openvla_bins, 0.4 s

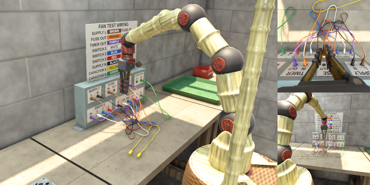R -77 -14 1447, -8 93 37, -56 26 -79, 11. Base. Camera 681, 4 -94 -35

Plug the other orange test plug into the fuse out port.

115 128 139 128 129 128 0 128 128 128
